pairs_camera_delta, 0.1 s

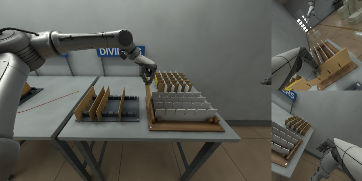R 512 -2 342, 0 84 55, 15 -54 83, 104, tips 9 -10 133, 25 112 135, 7 113 135, -11 113 131. L 64 -40 520, 6 83 55, -100 4 4, 0, tips 18 -45 133, 18 -57 135, 7 -48 68, -11 -47 60. Base. Head 9 33. Camera 438, 0 -83 -55

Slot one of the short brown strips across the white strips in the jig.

R: position x=+0 y=+0 z=+0 rotation rx=+0.0 ry=-0.1 rz=+0.1 thumb thumb_x=+0 thumb_y=+0 thumb_z=+0 index index_x=+0 index_y=+0 index_z=+0 | L: position x=+54 y=+2 z=-5 rotation rx=+0.0 ry=+0.4 rz=-0.6 thumb thumb_x=+5 thumb_y=-39 thumb_z=-23 index index_x=+10 index_y=+43 index_z=-29 middle middle_x=+0 middle_y=+1 middle_z=+0 ring ring_x=+0 ring_y=+0 ring_z=+0 | base forward=+0 left=+0 turn_left=+0.0
